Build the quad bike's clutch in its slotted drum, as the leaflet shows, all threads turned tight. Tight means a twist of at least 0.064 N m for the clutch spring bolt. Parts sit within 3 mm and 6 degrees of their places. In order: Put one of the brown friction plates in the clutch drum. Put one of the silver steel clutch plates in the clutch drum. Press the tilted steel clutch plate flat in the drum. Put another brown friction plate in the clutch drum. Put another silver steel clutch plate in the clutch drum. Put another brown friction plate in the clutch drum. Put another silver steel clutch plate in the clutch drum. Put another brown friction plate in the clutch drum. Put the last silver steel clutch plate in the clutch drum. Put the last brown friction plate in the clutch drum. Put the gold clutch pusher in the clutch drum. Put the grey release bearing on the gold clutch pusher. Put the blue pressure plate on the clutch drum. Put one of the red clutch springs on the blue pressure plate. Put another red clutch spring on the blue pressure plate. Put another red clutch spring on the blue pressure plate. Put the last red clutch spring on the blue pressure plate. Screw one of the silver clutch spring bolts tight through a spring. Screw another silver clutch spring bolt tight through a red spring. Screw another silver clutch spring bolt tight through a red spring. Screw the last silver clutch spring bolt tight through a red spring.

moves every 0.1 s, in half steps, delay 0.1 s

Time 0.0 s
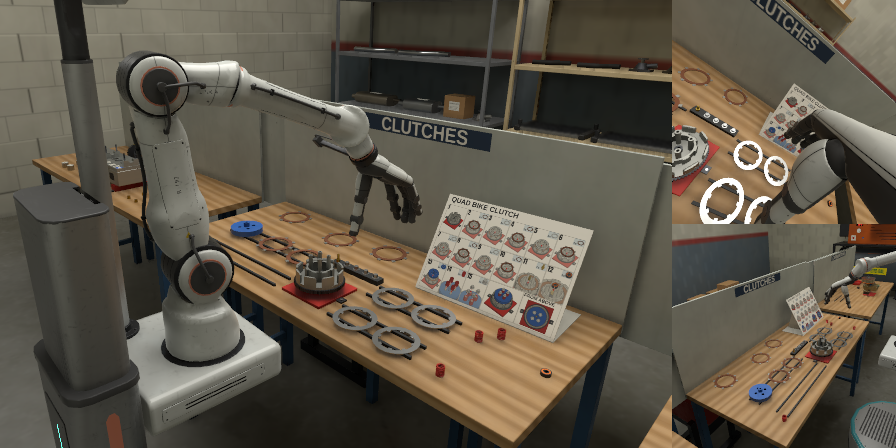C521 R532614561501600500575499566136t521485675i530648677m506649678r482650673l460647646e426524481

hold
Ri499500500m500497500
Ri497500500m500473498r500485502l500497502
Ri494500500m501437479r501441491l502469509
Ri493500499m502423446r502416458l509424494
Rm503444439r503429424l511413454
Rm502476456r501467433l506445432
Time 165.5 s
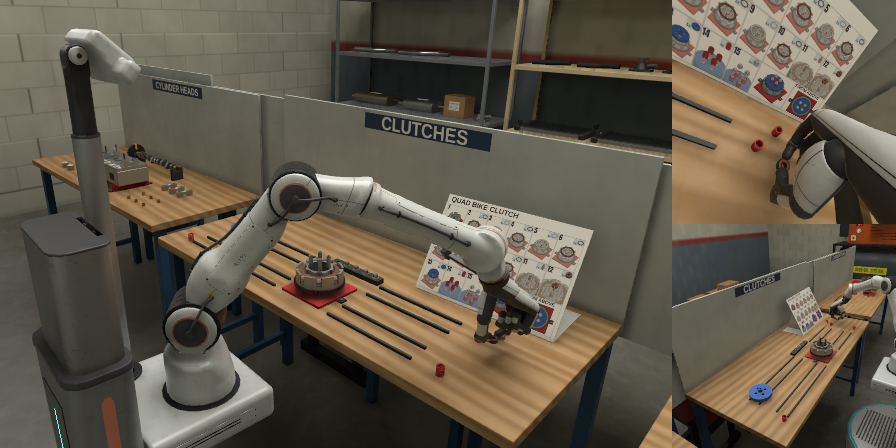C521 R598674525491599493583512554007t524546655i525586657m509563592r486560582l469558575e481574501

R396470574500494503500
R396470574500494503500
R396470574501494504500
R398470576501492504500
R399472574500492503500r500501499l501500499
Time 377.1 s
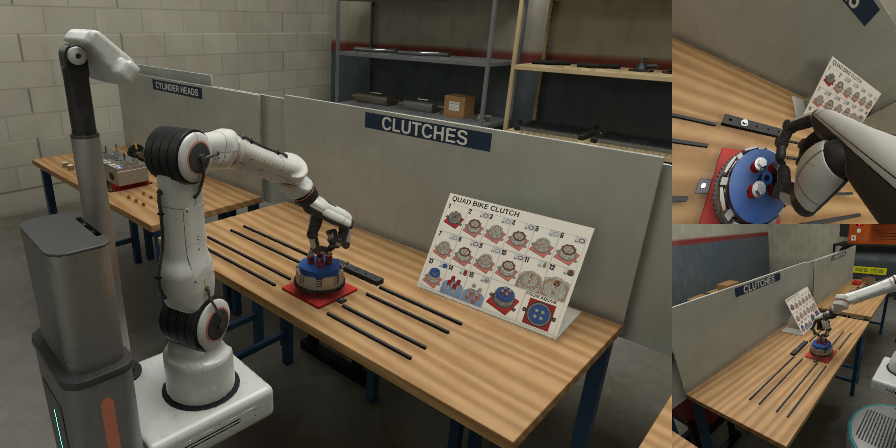C521 R501655601498600500594502535000t522552654i538576655m509561597r486557586l470557578e430558498

R501500499500600525500t508518490m500500496r500501496l500501497
R500500500501612518500
R499498499499618507500i492487491m500501497l500501498
R497498500499620501500t509519489m500502498r499502498
R499500501499618501500
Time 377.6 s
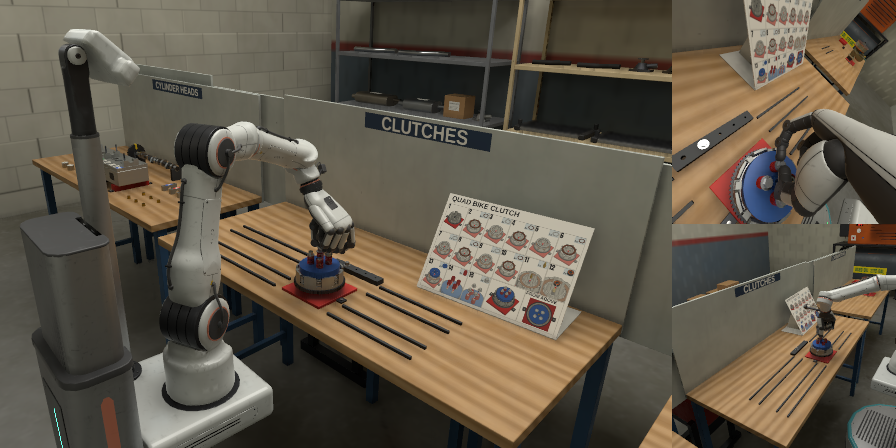C521 R500655601485598513579519441000t521552655i537576656m509562591r486559581l469559573e439561517

R496500501497616503500t508519489m500502499
R497500503497616503500
R499500504500616503500
R499500504501616501500
R501500504501612501500
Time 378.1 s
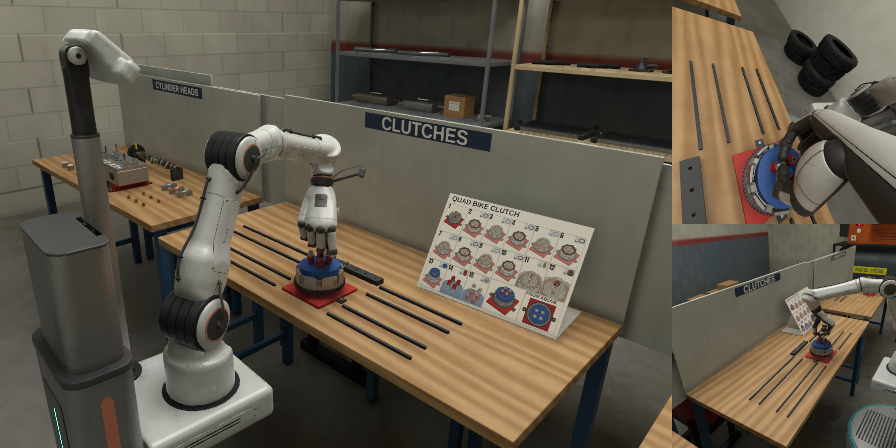C521 R500655602505598519482519404000t524552655i533578657m509564589r486560580l469559573e449568534

R501500504501606501500t508518489i497483488r500501499
R503500503501582501500
R501500501503548503500t508517490i498483489
R503500500t502509495i502491495
R503500497503500500500t498501500i504499500r500499500
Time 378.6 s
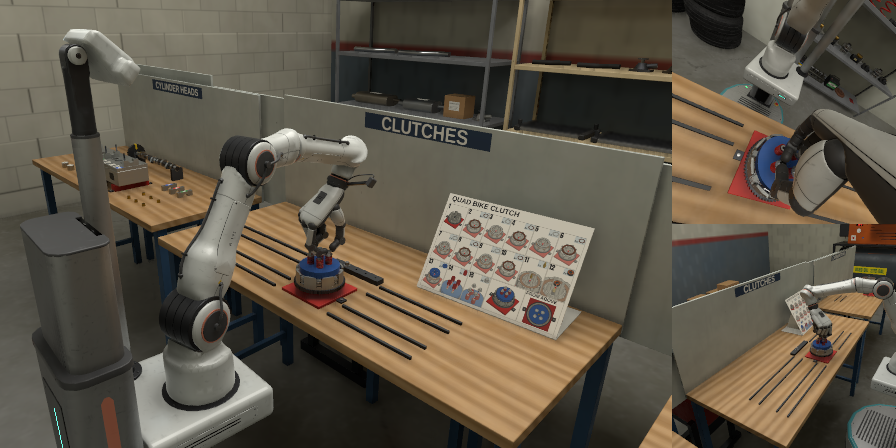C521 R500655603517598509417519448000t527552655i527580657m509564589r486561579l469559572e456570535

R506498494503468500500t497499500i502500501
R504496493501428501500t498498500i502502501
R503496494501402501500t499497500i501502500
R501498496500390500500t499496500i500504499m500499502r500500501l500499501
R503498494499384499500t500496500i498507499m500499507r500499502l500499502
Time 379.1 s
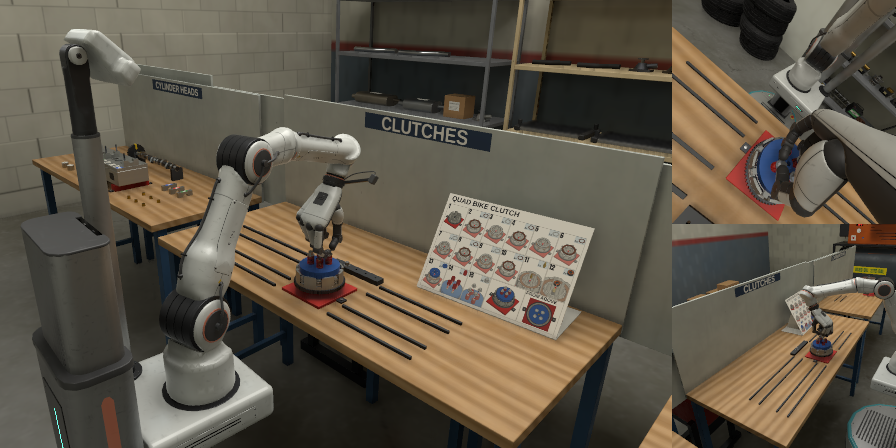C521 R501654603512598516439520423001t525551655i531581658m509564589r486560580l469559573e453570535

R503498494499382499500i496505500m500499508r500498509l501497507
R503498494499380499500m500500509r500498506l501498505
R504498496499382499500i497500500m500500508r500499504
R503498497499382499500i498500500m500499507r500500503l501498504
R503498497500384500500m500499505
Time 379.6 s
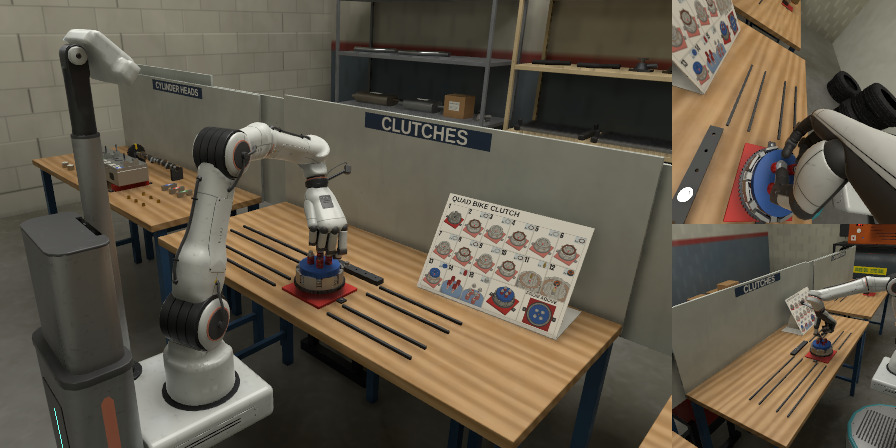C521 R501655602490598517551520416008t524546655i527587657m509563600r486558587l469556579e443563525

R501498499499384496500i499500500r500500503
R501498499499384484500r500500503l500500502
R497498500502390476500t500505500i500495500r500499504l500501503
R496500499504400473500
R497502497509408475500i500494500
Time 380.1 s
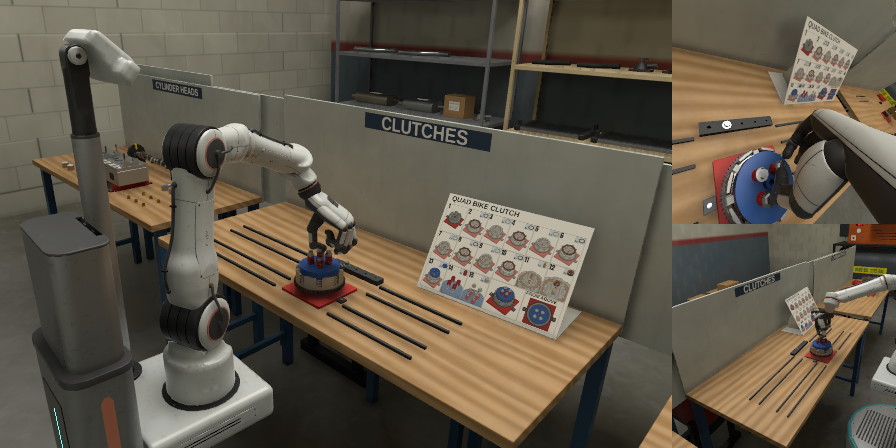C521 R501655602489599499599511506006t524547655i525587657m509562605r486557592l470554583e433558505

R497500497510432482500t500498500i501494500
R500498497509460492500i501494500
Rt500503498i501495497m500500499r500500499l500500499
R500500497501504501500t501512495i502489493m500500496r500500496l501501496
R500500497499526504500t502518492i503484489m500500495
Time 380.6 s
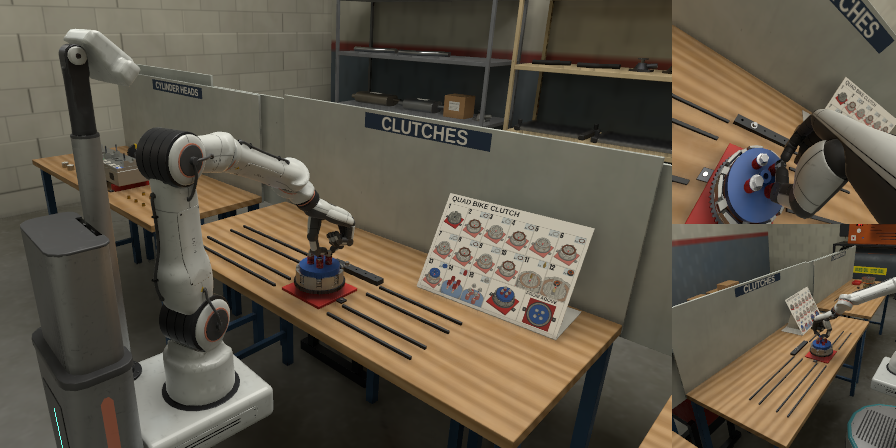C521 R502655602503600502583497555002t525548655i526580658m509562605r486557594l470555585e427558493

R499500499496546510500m500500495r500500496l501501496
R499500499494554511500t502517493i503482490m500500495r500500496l501501496
R501500499494558514500t502517492m500500496r500500496
R501500499497578520500m500500496r500501496l500501497
R501500499500600525500m500500496r499501496l500501497
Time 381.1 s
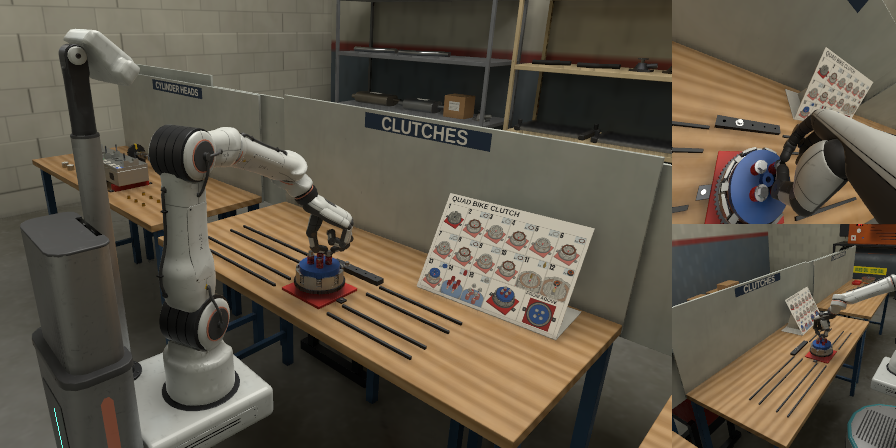C521 R501655601494600499598506519000t525551654i529579657m509562597r486557587l470557578e431558501

R500500500501610518500
R499500501500614508500m500500496r499501496l500501497
R497500503500616503500
R497500503499616501500t503518490m500501497r500502497l500501497
R499500504497616503500
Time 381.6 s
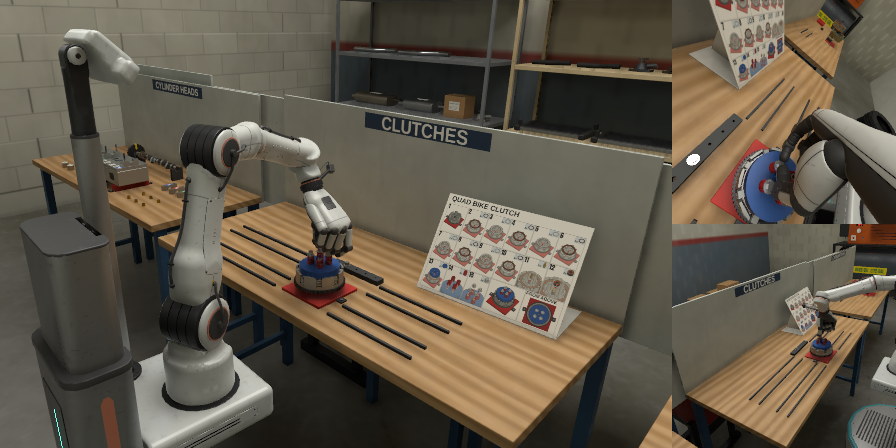C521 R500655601487598514573519434000t524551655i529578657m509562592r486558582l469558574e440562521

R500500506499616501500
R500500506499616501500t504518490i500484490m500501499r499502499
R503500506500618503500
R503500506503612503500
R504500504501604501500
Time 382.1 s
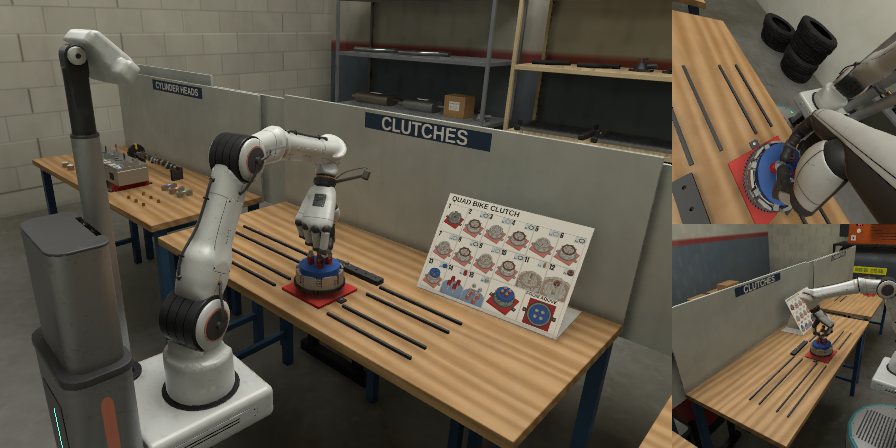C521 R500655602509598517462519409000t524551655i527579657m509564589r485560580l469559572e451569535

R503500503501582501500
R504500501503548503500
R504500499504522501500t502509495i501491495
Rt499500500i500499500
Rt500499500i500501500
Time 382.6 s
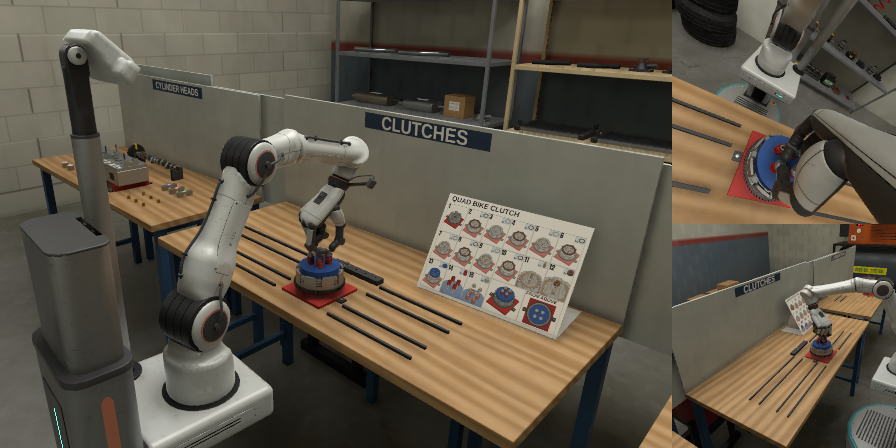C521 R500655603516598509416518449000t524552655i527579657m509564589r485561579l469559572e456570535

Rt500498500i500502500
Rt500497500i500503500
Rt500496500i500503500
Rt500495500i499507500m500499506r500500504l501498504
Ri499507499m500499508r500498505
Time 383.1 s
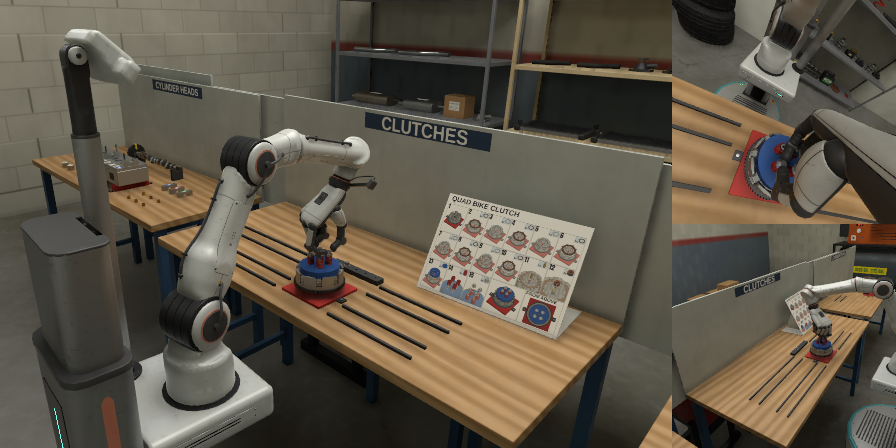C521 R501655603517598509415519450003t524549655i526583657m509564589r485561579l469559572e456570535

Rt501498500i499504499m500499508r501497510l500497508
Ri499500500m500500508l500498506
Rm500499508r500500505l501500505
Ri500499500m500498505r500500503l501500502
Rt500501500m500500503r500500503l501500502
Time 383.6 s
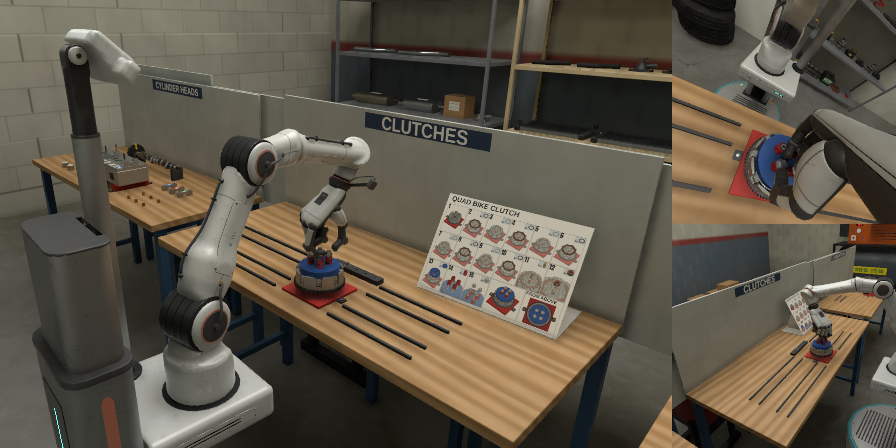C521 R501655603517598510415519450009t525545655i525588657m509562602r486558590l469556581e456570535

Rm500500502l500500502
Rr500499502l500500502
R500496497500478500500t500501499i500498499
R500494494500438500500t500504498i501496498m500501498r500500498l501500499
R500496494500408500500t499500500i500499500m499501500r499500500l501500501
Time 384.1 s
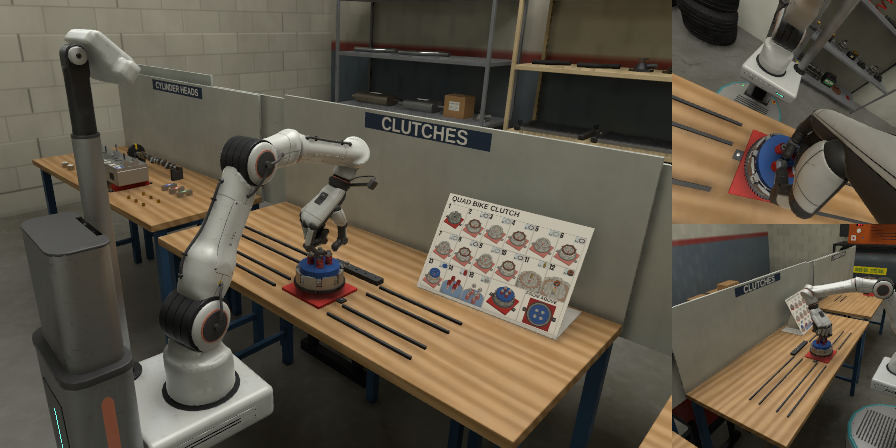C521 R501655603516598511419519445007t525546655i525588656m509561605r486557593l469556584e456570535

R500498494500396500500r500500501
R500498494500390500500t500498501
R501498493499386499500m500500501
R503496494499386499500
R504496496499386499500
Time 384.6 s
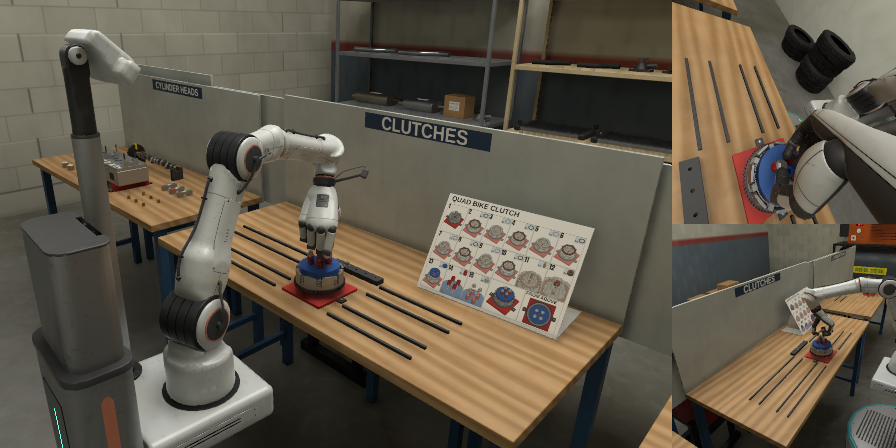C521 R500655603501598520490520403007t524546654i525587656m508562605r486557594l470556585e448567532

R504498496499386499500
R503498497501388499500
R503498497500386497500
R501498499499390490500
R500500500499390482500t500504500i500496500
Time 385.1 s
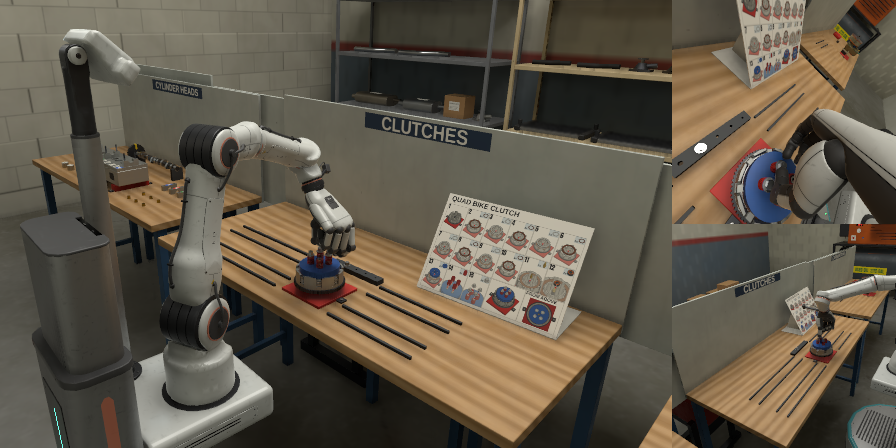C521 R501655602483598508587519454007t525546654i525587656m509562605r486557594l470556585e438560516

R497500500502396476500t500505500i500495500
R497500497506406475500
R499498496509434480500t500498500i501495500
R499498496507462487500i501495500
Ri501495500
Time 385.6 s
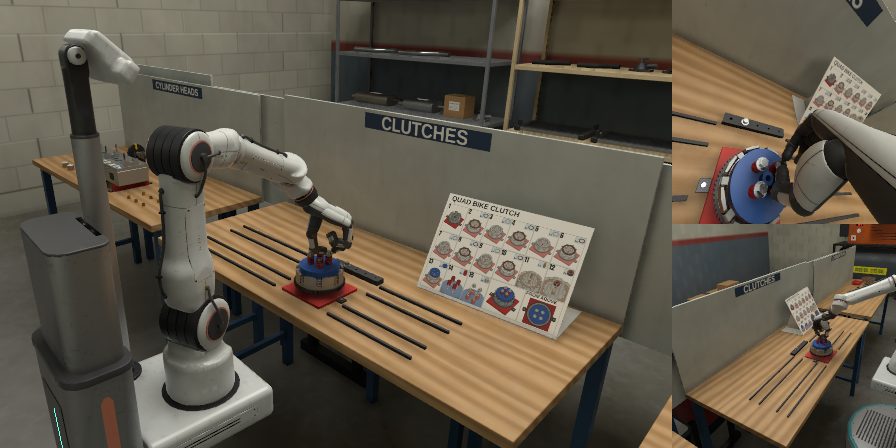C521 R501655602500600499592501539001t525549655i526582657m509562605r486557594l470556585e429558497

R499500499501506501500t500503499i500498498r500500499
R500500500499540513500t501511496i501492494m500500496r500501496l500500497
R501500499496574521500t502517493i503486491m500499495r500500496l501500496
R501500499496594524500t502516493i503484491r500500496
R500500497500602523500t502516493i503483491m500500495r500500496l501501496
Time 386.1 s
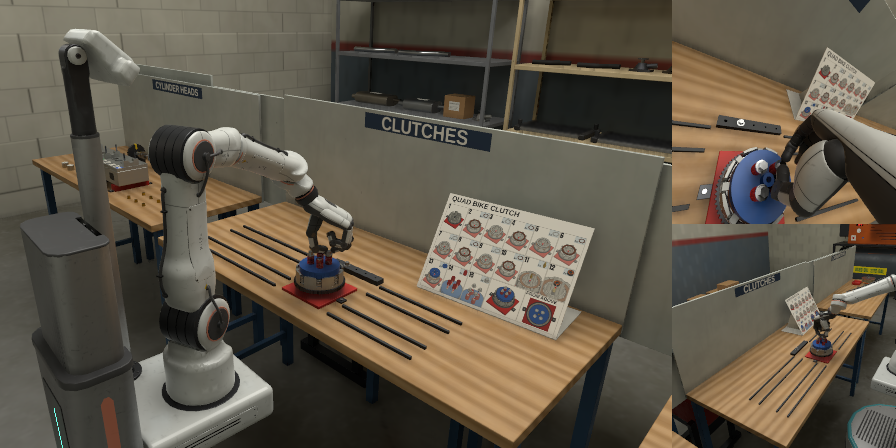C521 R501655601493600500598507517000t525551653i526579656m509562602r486557591l470556582e432558501

R499500499501608516500t502517493m500500495r499500496
R499500499500612508500t502517492r499500496l501501497
R496500501499610501500m500500496r500501496l500501497
R496500501499612501500m500500496r500501496l500501497
R497502503499614501500
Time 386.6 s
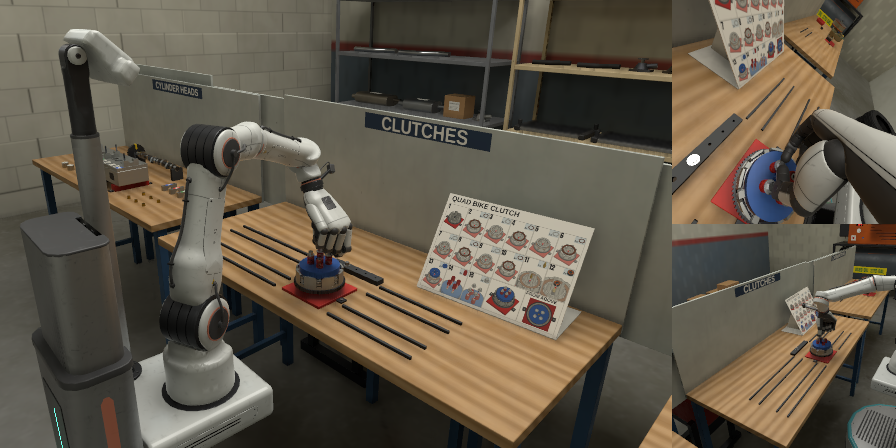C521 R500655601487598514572519434000t524551655i526579657m509561596r486557586l470557578e441562521

R499502504499610501500t503517491m500501496r500501497l500501497
R500500506499610501500
R501500504500610503500
R503500506501610501500m500502498r499502498l500501498
R504500504501604501500
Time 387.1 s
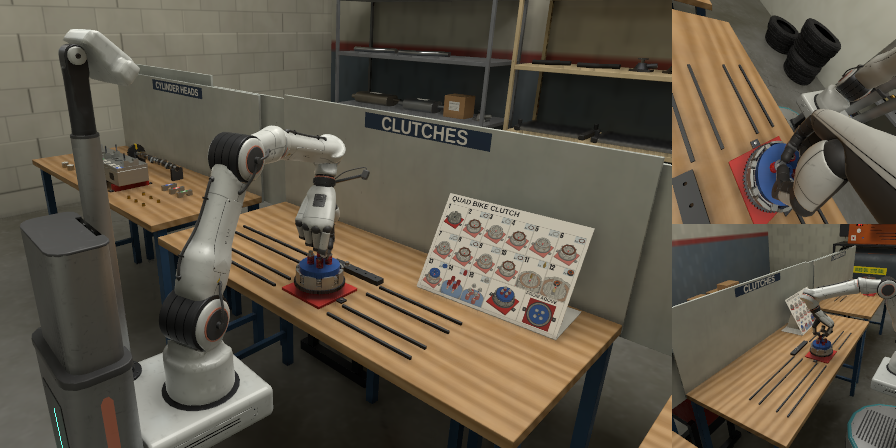C521 R500655602508598517466519408000t524552655i526579657m509562590r486559581l469559573e451569535

R504500504501590501500
R504500501501558501500
R504500499504526501500t501510495i502489494r500501500
R504500499504506501500t500502499i500498499r501500500
R506498497503480500500t500499500i500501500r500499500
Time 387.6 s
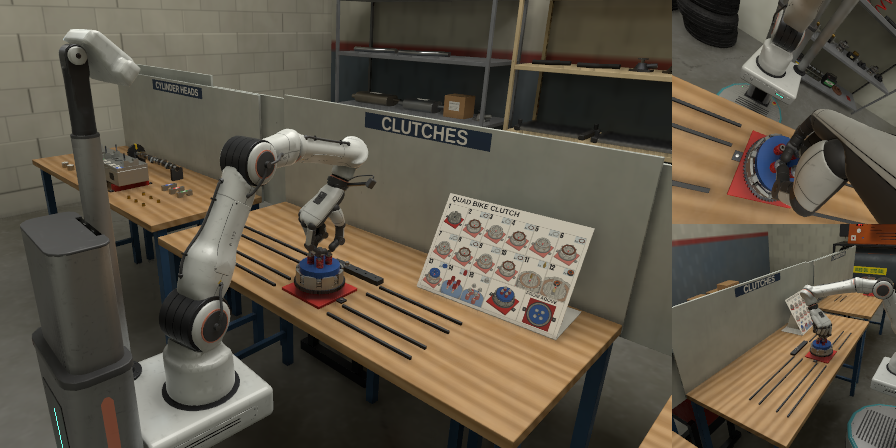C521 R500655603517598509416519449000t525552655i526579657m509564589r486560579l469560572e456570535

R504498496503438500500t500498500i500502500
R503496494500406500500t500496501i500502500r499500500
R503496494500394500500t500496500i500502499
R503498494500386500500t500495500i499506499m500499505r500499503l501498503
R504498493499382499500t500497500m500497510r500498509l501496504
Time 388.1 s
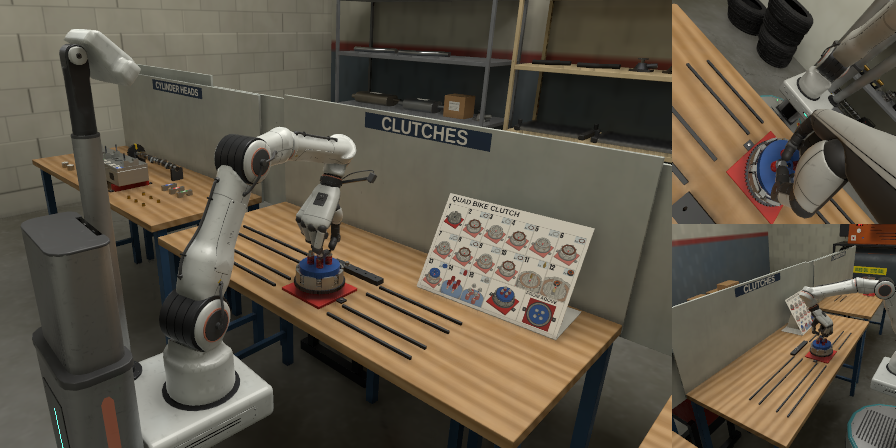C521 R500655603507598518460520411004t524549655i526583657m509564589r486560580l469560572e452569535

R503498494499382499500t500499500i499503500m500497511l500498505
R504498496499382499500m500499510r500499505l500499504
R504498496499384499500i500499500m500500503r500500503l501499508
R503496497500384500500m500500503r500500503
R503496497500384497500m500500503r500500503
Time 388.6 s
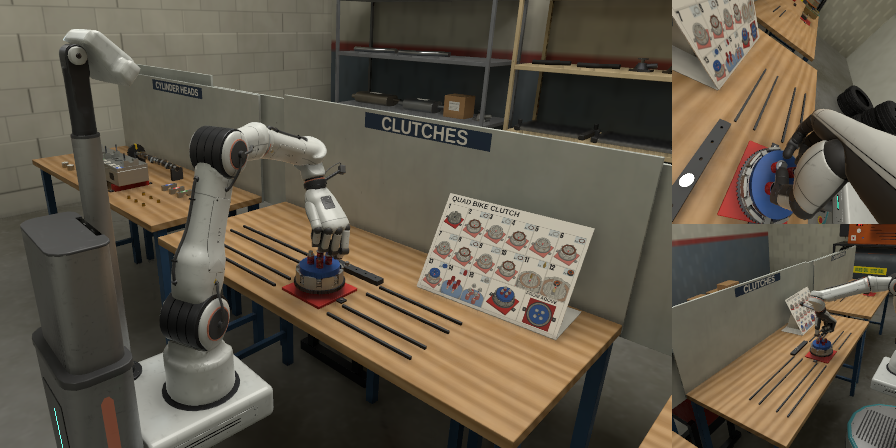C521 R501655602489598516554519418007t524546655i525588657m509561602r486557588l469556578e442562523

R501498499499382487500r500500503l501500502
R500498500500386477500t500502500i500497500m500501503r500500503
R497500500504396473500t500505500i501495500
R497500497509406475500
R497500497509426480500t500499500i501495500
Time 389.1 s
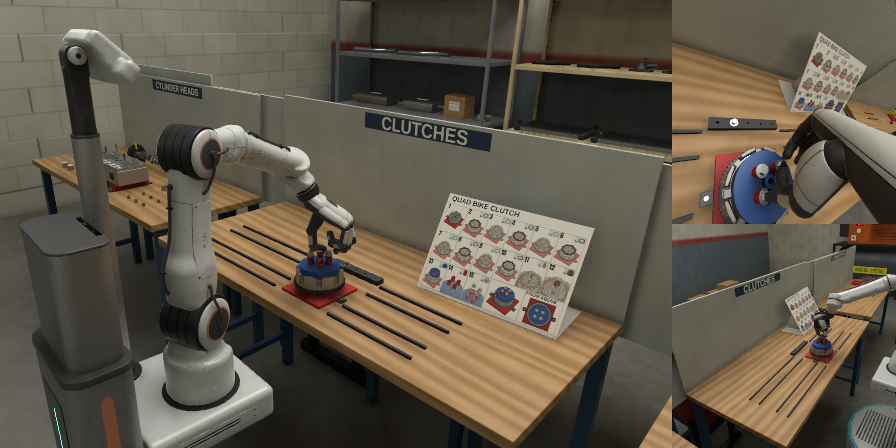C521 R501655602493600498598507520004t524548655i525585657m509561605r486557593l470555585e432558502

R500498497509454489500i500495500
R501498499506478497500i500495500
R500498497503492500500t500503499i500497498m500500499
Rt501511496i502491494m500500496r500500496l500501497
R500498497t502517492i503485490m500499495l501500496
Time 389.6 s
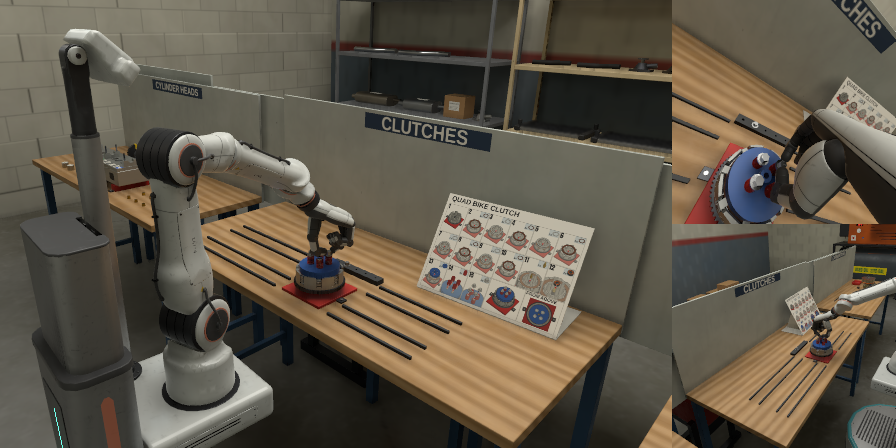C521 R502655602503600501582497556002t524548654i526581657m509562605r486557594l470555585e427558493

Rt502516492i503484490m500500495r500500496l501501496
R499498499499514501500t502516493i503483491m500500495r500500496l501501496
R499498499496540507500m500500495r500500496
R501498499496556513500m500500496r500501496l500501497
R501498499494562514500t502516492m500500496r500501496l500501497
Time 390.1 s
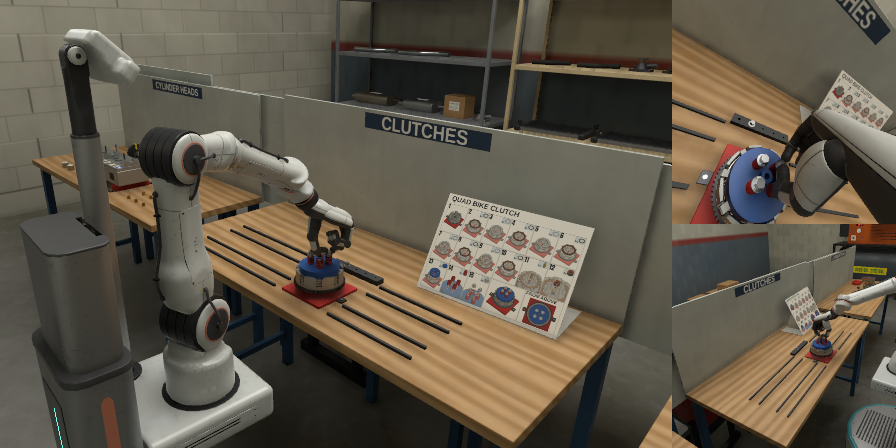C521 R501655602500600500590500544000t524552654i526580656m509562598r486557587l470557579e429558495

R501498499496574518500m500500496r500501496l500501497
R503500497498594524500t502517491m500500496r500501496l500501497
R500500497501608521500m500501496r499501497l500501497
R499500499500616511500
R496500499499618504500m500502498r499502498l500501498
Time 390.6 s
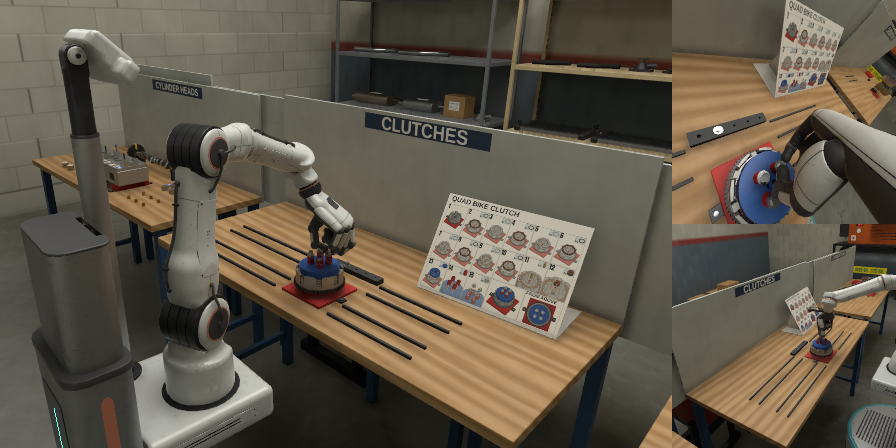C521 R501655601484598507593518468000t524551654i526579657m510562591r486559581l469558574e436559512

R496500501499618501500
R497498503499616501500
R497498503499618501500
R499500504499616501500
R500500506500616503500
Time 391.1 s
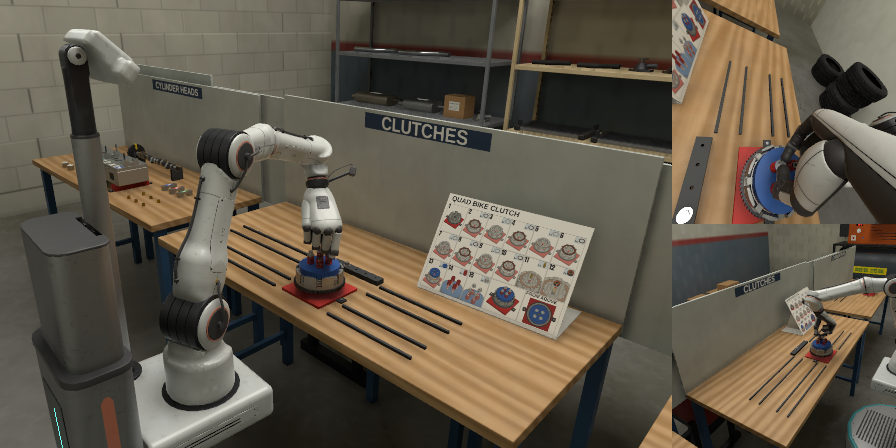C521 R500655602499598519512519403000t524552655i526580657m510564589r485560580l469559572e446566530

R501498504501612501500
R503498503501606501500
R503498503501592501500
R504498501501560501500
R504498499504530501500t502511494i502488493
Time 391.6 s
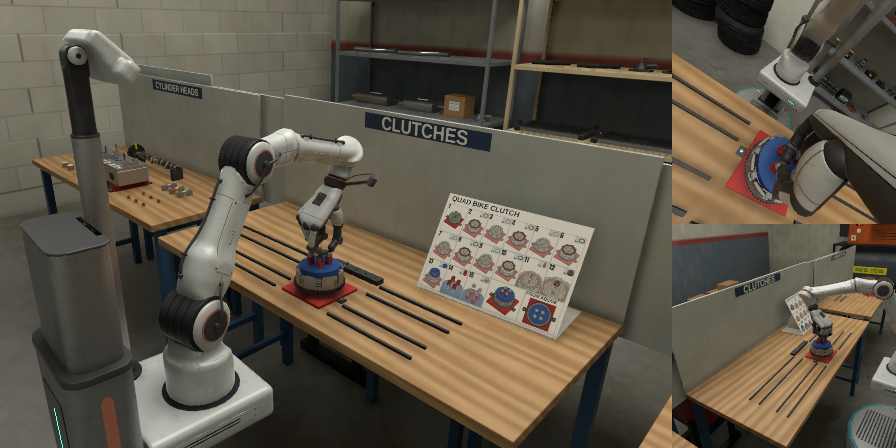C521 R500655603516598510423519439000t524552654i526580657m510564589r485560580l469559572e455571536

R504498499504506501500t500503499i500497499
R503496497503482500500t500499500i500501500
R504496496501442499500t500498500i500502500
R503496494501410501500t500497500i500502499
R501496493501394501500t500496500i500502499
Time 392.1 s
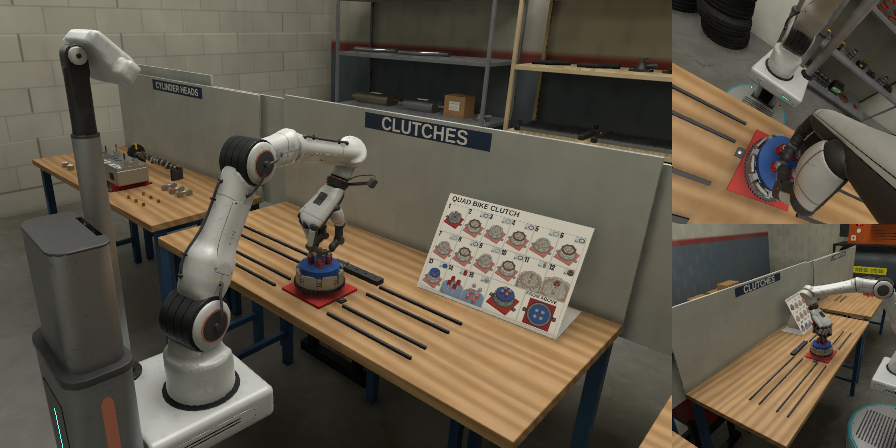C521 R501655603515598513427519434000t524552654i526582657m510564589r485560580l469559572e455570535

R503498494500386500500t500495500i499505499m500499504r500499502l500499502
R503498494499384499500t500497500i499505500m500498509r501496505l501496504
R503498494499382499500i500503500m500497511r500498508l500498506
R504498496499382499500t501500500m499499510l502497506
R504498496499382499500m499500507r500500504l501499508
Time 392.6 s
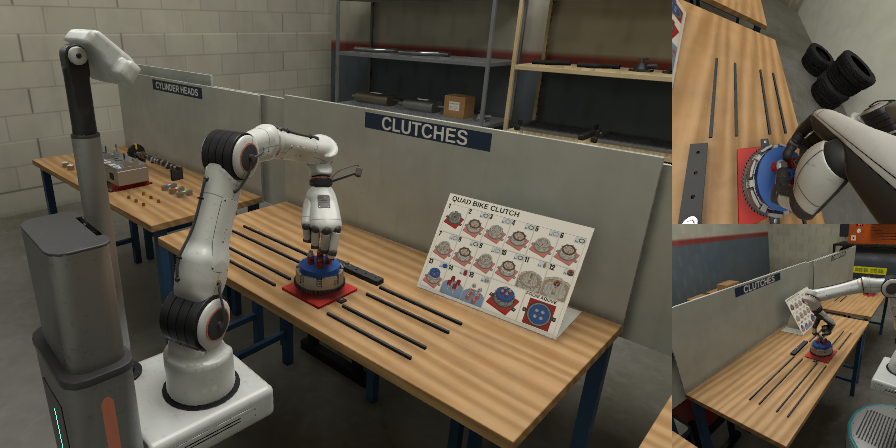C521 R500655602495598519521520404007t524546654i525588657m510561598r486557585l469556576e446565530

R503498497500382500500m500500503r500500503
R503496497501380499500m500501502r500500503
R501498499500382489500m500501502r500500503
R500498500499386479500t500502500i500498500r500500504
R497500500502396473500t500505500i500495500
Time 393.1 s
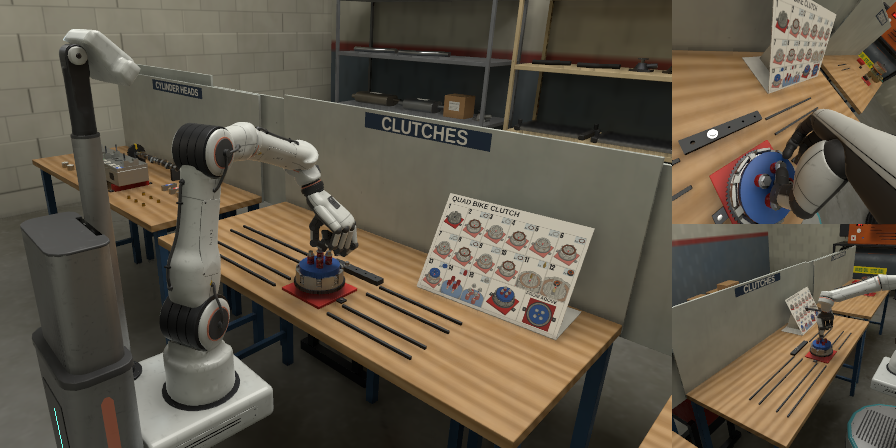C521 R501655602483599503596517478007t525546654i525588657m509562605r486558591l470555584e436559511

R496500499509404472500r500500502
R496500496511422477500t499499500i500495500
R499500496509450489500i501495500
R501500499504474496500t500497500i501495500
R501500499501494499500t500501500i500498499
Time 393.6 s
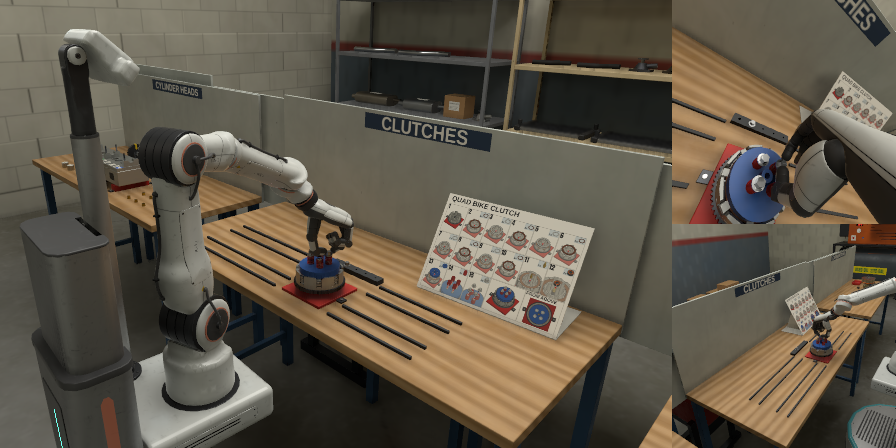C521 R501655602503600501585497552003t524548654i526582657m509562605r486557594l470555584e428558493

R500500497500516503500t501508497i501494496m500500497r500500497l501501498
R500498497497538508500t502514494i502489492m500499495r500500496l501501496
R499498499496552513500t502517492i503484490r500500496
R500498500496558513500m500500495r500500496l501501496
R501498499496568516500t502516493i503483491m500500495r500500496l501501497
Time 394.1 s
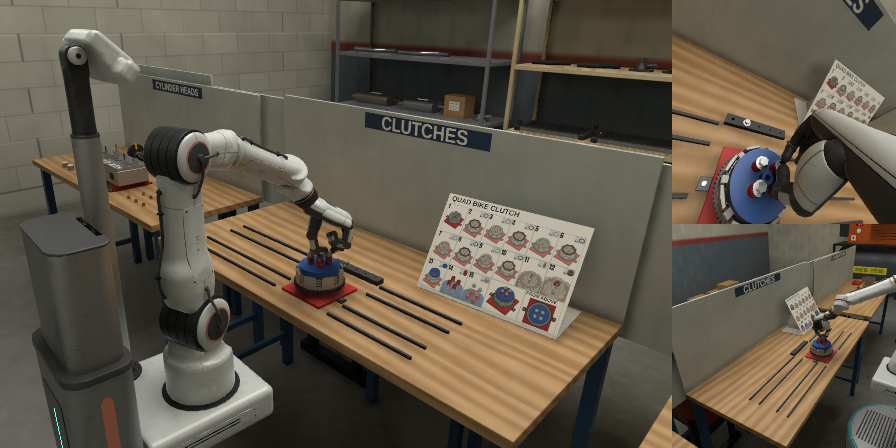C521 R501655601499600500592501539000t525551653i526580656m509561602r486557591l470556581e430558497

R501498499498590524500r500500496l501501497
R501500499501606524500t502517492m500500496r500501496l500501497
R499500499501614513500m500500496r500501496l500500497
R497500500497616503500m500500496r499501496l500501497
R496500501497616500500m500501496r499501496l500501497
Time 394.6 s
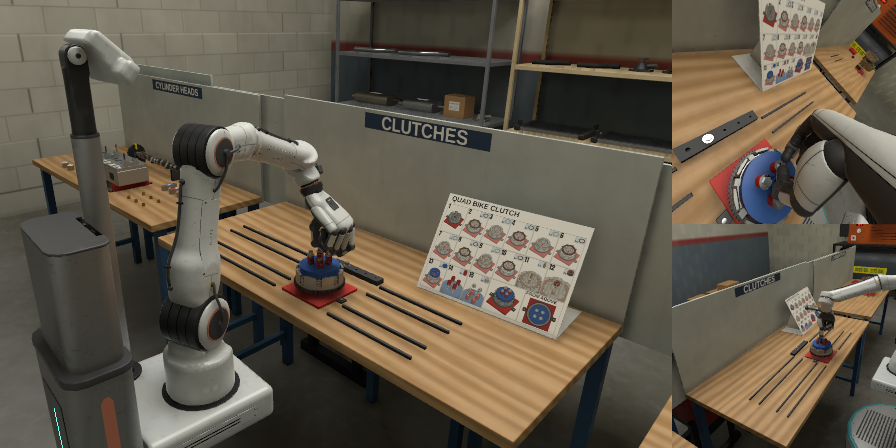C521 R500655601484598511584519449000t524551654i526579656m509562594r486558584l470558576e438560515

R497500503499616501500
R499500504499616501500m500502498r500502498l500501498
R499500504499616501500
R501500504501616501500
R501500504501614501500t503517491m500501499r499502499
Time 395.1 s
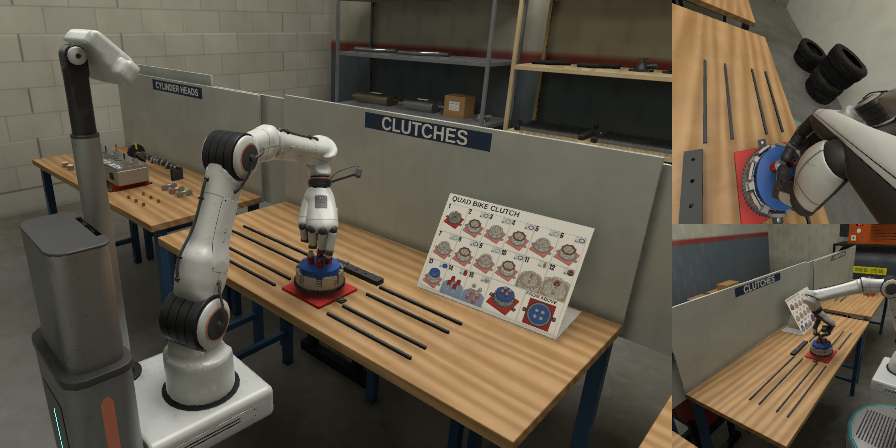C521 R500655602503598519492519402000t524552654i526580657m509563590r486560580l469559572e448567533

R504500504501606501500
R504500504501596501500
R504500501503564503500
R504500499504532501500t502512494i503488493
R504500499503512500500t501504498i501496498
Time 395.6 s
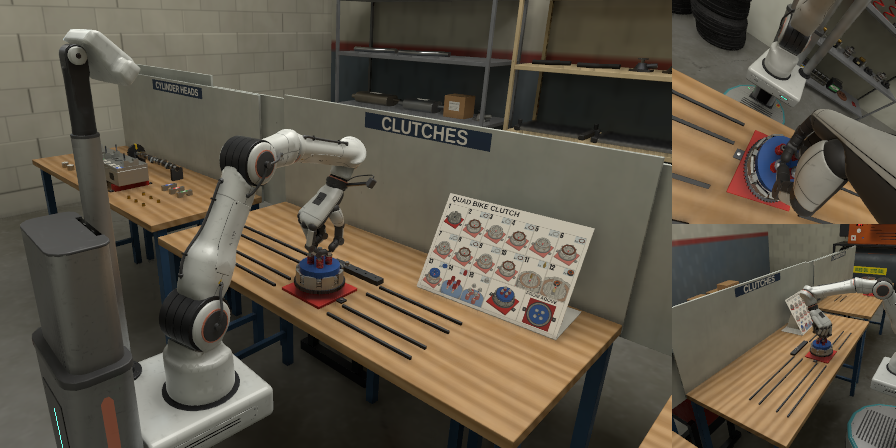C521 R500656603516598509418518446000t524552654i526580657m509564589r485561579l469559572e456571535

Rt500499500i500501500
Rt499498500i499502500
Rt500497500i499502500
R503498497t500496500i499502500
Rt500494500i499506500m500499503r500499502l500499502
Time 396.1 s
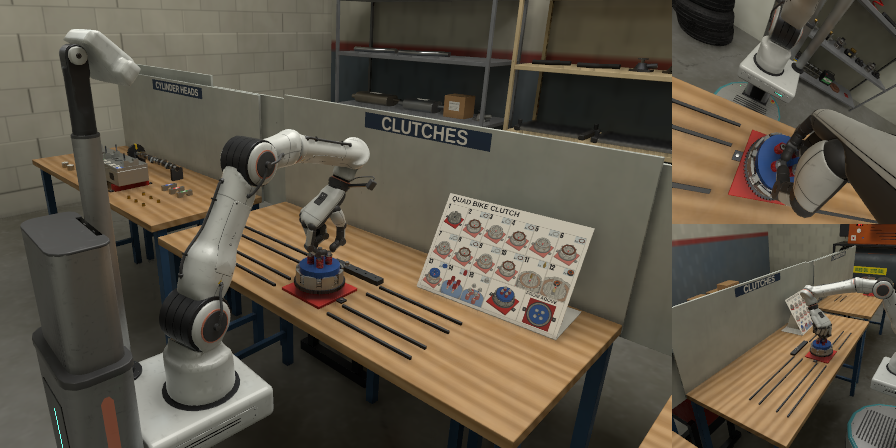C521 R501656603517598509415519451002t524550654i526582657m509564589r485561579l469559572e456571535

R500498497t500497500i499507499m500498509r501496505l501498505
Ri499505500m500497511r501495507l502496506
Ri500501500m500498510r500498508l501498507
Rm500500507r500500506
Rm500500503r500500503l500500505
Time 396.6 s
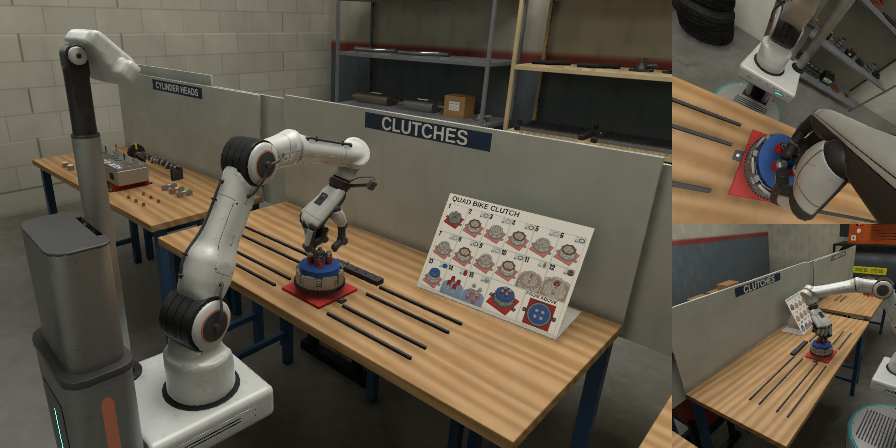C521 R501656603517598509415519450008t524546654i525589657m509561600r486557587l470556578e456571535

Ri500499500m499501503r500500503
Rr500500503
Rr500500503l501500502
R500498497500490500500m500500501
R500496494501454501500
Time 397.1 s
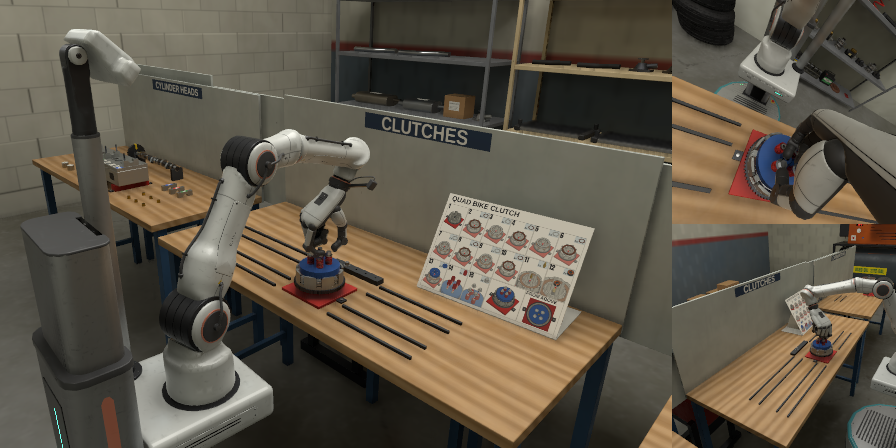C521 R501656603517598509415519450008t524546654i525588657m508562605r486557592l470556584e456570535

R500494494501418501500
R499494493500398500500
R500498494499394499500
R503498494499396499500
R503498494499396499500
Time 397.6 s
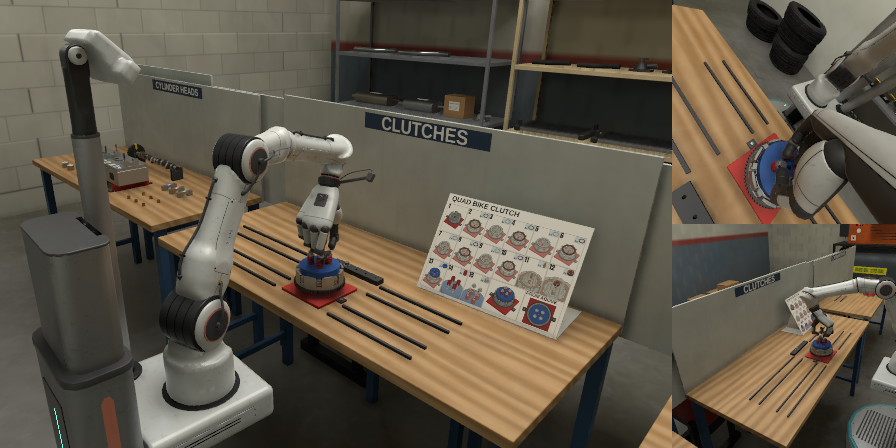C521 R500655603505598519471520406008t524546654i525588657m509561605r486557593l470556585e451569534

R503498494500394500500
R501498496500394500500
R503498497500394497500
R504498499500394497500
R504496499500396497500
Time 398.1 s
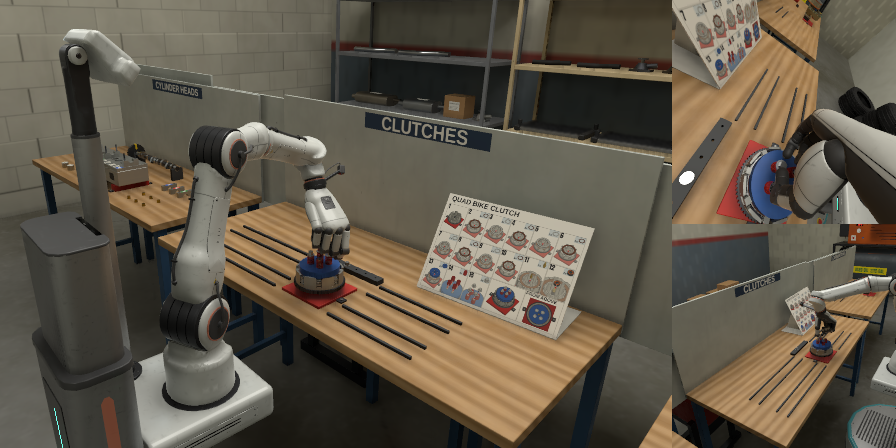C521 R500655602487598514564519425007t524546654i525588657m509561605r486557593l470556585e441562522

R501498499500394494500
R499498499500396483500
R499498499503400475500t500502501i500497500
R496500499507404473500t500504501i500495500
R496502499511410477500t500504500i500495500
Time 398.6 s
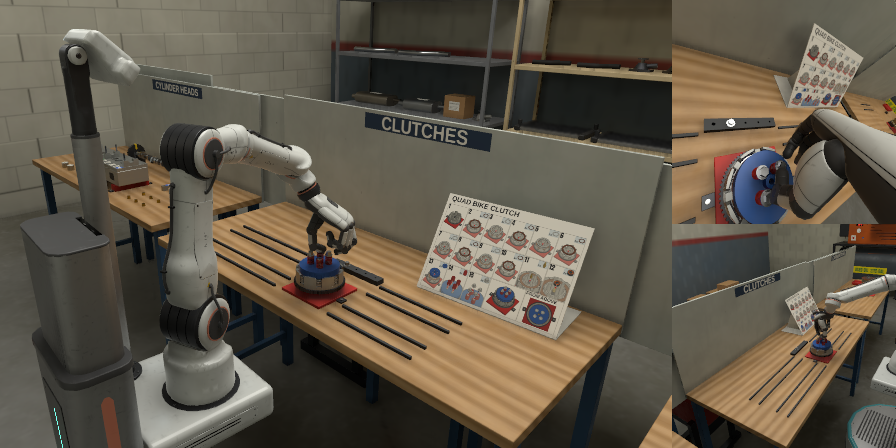C521 R501655602491600498599509513007t524546654i525588657m509561605r486557593l470556585e433558504

R497500497510432485500t500504500i501494500
R500496497506460494500t500499500i501494500
Rt500500499i500497498
R501500499503502500500t501510494i502487492m500500497r500501498l500500498
R500500497503504500500t503521489i504479486m500500495r500500496l500500496
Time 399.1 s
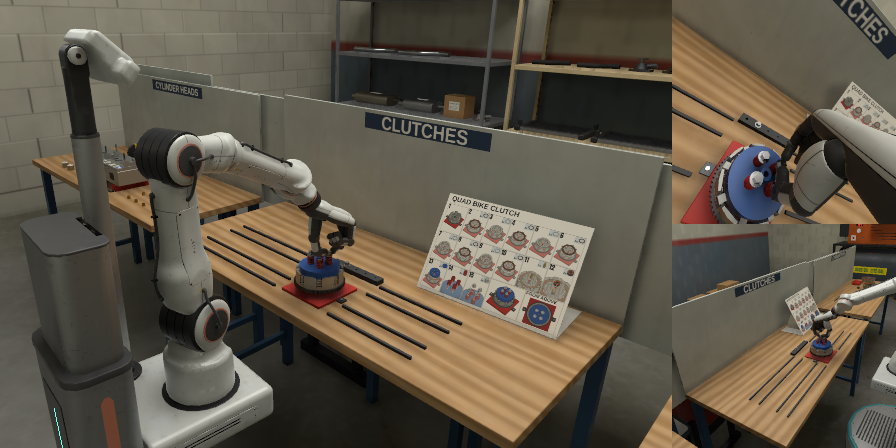C521 R502655602503600501579497562002t524549655i525583658m509561605r486557593l470556585e427558492

R499498499503498500500t504525486i505476485r500500496l501500496
R499498499499514504500i504477485m500500495r500500496l501501496
R497498500496542507500t504526486i503475484m500500496r500500496l501501496
R500498500496558510500m500500496r500500496
R501498499494564511500m500500496r499501496l500501497
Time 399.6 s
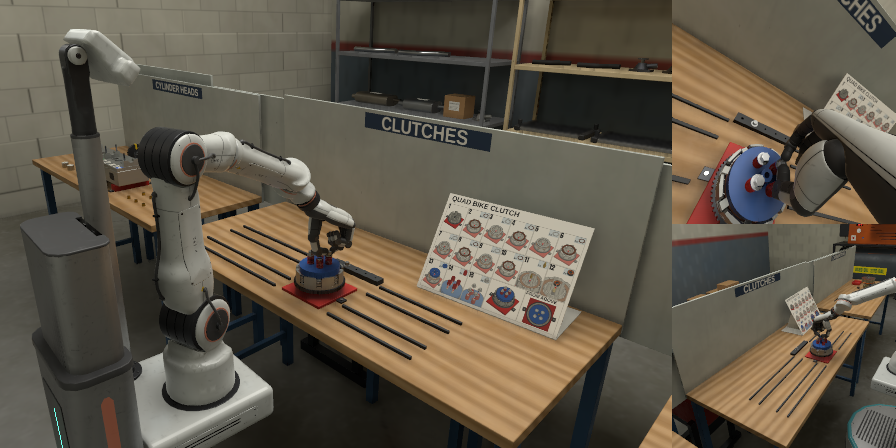C521 R501656602500600500587500549000t524552654i527580656m509561598r486557587l470557579e428558494

R501500499496578518500m500500496r499501496l500501497
R503500497498598527500t505526484m500500496r499501496l500501497
R500500497500610523500m500501496r500501497l500501497
R499500499500614511500
R497500500499616504500t504527484m500502498r500502498l500501498
